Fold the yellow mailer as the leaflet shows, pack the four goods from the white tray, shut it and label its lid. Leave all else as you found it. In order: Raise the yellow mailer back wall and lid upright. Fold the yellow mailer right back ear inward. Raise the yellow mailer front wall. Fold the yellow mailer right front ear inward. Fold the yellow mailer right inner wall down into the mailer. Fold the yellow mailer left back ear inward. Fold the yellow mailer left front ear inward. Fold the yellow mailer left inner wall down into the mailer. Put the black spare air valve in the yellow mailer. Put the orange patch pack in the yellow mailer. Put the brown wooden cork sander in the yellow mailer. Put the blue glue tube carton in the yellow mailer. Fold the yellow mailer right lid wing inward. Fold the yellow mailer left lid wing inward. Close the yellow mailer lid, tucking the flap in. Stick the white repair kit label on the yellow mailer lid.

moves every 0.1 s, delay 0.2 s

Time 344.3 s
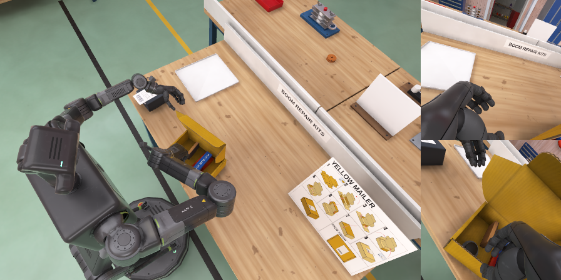C562 R466788376498600497557504582020t515529624i521564625m504564625r487565622l472567609e515721310 L465779447550561439431486429046t515483624i521423625m505423625r487422622l472421610e357751417

R500522499501501500500 L509499494500501500500
R500522499501501500500e495511501 L508499495500501500500
R501517499 L506498496
R501509499
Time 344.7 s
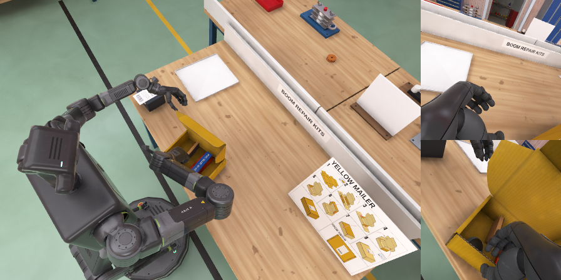C562 R467797376498600497558504581020t515529624i521564625m504564625r487565622l472567609e513727309 L468780446549561438430486430046t515483624i521423625m505423625r487422622l472421610e360752418

L501499498
hold
hold
hold
hold
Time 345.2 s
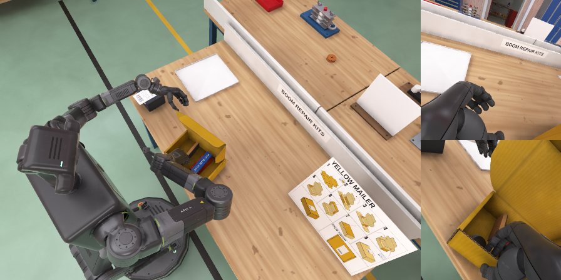C562 R467800376498600497559503581020t515529624i521564625m504564625r487565622l472567609e513728309 L469780445549561438429486431046t515483624i521423625m505423625r487422622l472421610e361752418

R499498498 L500498498
L499498497
hold
R500499498
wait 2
